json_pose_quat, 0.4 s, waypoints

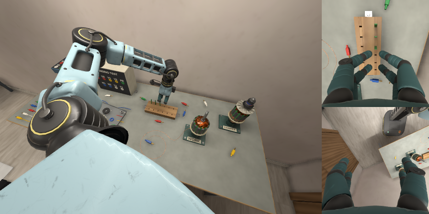R 272 -386 590, 0 0 -100, 0 100 0, 112, tips 19 -66 131, 19 66 131, -19 66 131, -19 -66 131. L 452 341 96, -5 11 -99, 91 42 0, 14, tips 18 15 131, 19 -15 131, -19 -15 131, -19 15 131. Base. Head 42 54. Camera 106 50 644, 43 39 -81, 67 -74 0
{"right": {"position": [0.272, -0.386, 0.590], "rotation": [0.000, 0.001, -1.000, -0.001], "gripper": 0.112, "thumb": [0.019, -0.066, 0.131], "index": [0.019, 0.066, 0.131], "middle": [-0.019, 0.066, 0.131], "ring": [-0.019, -0.066, 0.131]}, "left": {"position": [0.452, 0.341, 0.096], "rotation": [0.049, -0.540, -0.840, -0.031], "gripper": 0.014, "thumb": [0.018, 0.015, 0.131], "index": [0.019, -0.015, 0.131], "middle": [-0.019, -0.015, 0.131], "ring": [-0.019, 0.015, 0.131]}, "base": [0.000, 0.000, 0.000], "head": [0.735, 0.943]}

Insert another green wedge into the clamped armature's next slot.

{"right": {"position": [0.273, -0.388, 0.589], "rotation": [0.001, 0.001, -1.000, -0.001]}, "left": {"position": [0.451, 0.346, 0.073], "rotation": [0.051, -0.540, -0.840, -0.033], "gripper": 0.015, "index": [0.019, -0.015, 0.132]}, "head": [0.733, 0.942]}
